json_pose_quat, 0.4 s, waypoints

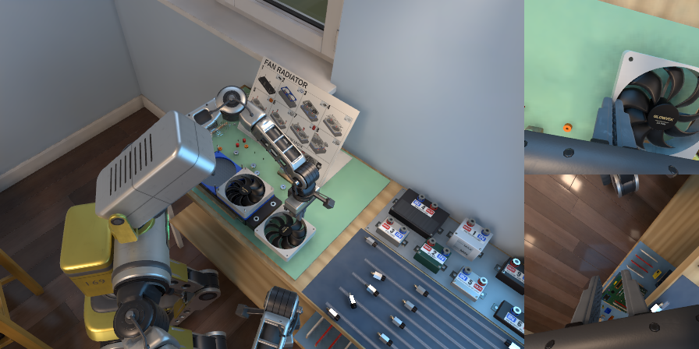R 339 -248 912, 0 0 -100, 10 99 0, 27. L 490 117 849, 1 0 -100, -81 -58 -1, 2. Base. Camera 242 -535 1938, 12 60 -79, 98 -18 0
{"right": {"position": [0.339, -0.248, 0.912], "rotation": [0.000, 0.051, 0.999, 0.000], "gripper": 0.027}, "left": {"position": [0.490, 0.117, 0.849], "rotation": [0.003, -0.890, 0.456, -0.002], "gripper": 0.002}, "base": [0.000, 0.000, 0.000]}

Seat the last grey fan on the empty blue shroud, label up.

{"right": {"position": [0.339, -0.247, 0.912]}, "left": {"position": [0.448, 0.162, 0.910], "rotation": [0.000, -0.937, 0.350, 0.002], "gripper": 0.000}}
